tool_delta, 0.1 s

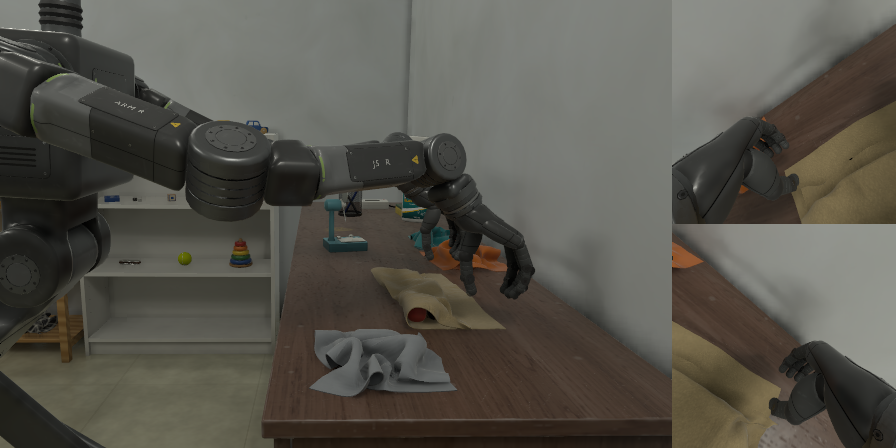R 242 249 813, -1 100 0, 99 1 11, 40, tips 15 19 124, 21 74 125, 4 74 125, -12 75 122, -28 77 109. L 219 254 1054, -1 100 0, -99 -1 -13, 40, tips 15 -19 124, 21 -74 125, 4 -75 125, -12 -75 122, -27 -77 109. Base. Camera 1108, 0 18 98, 100 -1 0

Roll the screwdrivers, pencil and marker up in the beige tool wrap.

R504498506t500500500i500499500m500500500r500500500l500500500 L497505505500500510501t500500500i500500500m500500500r500500500l500500500 B500500500
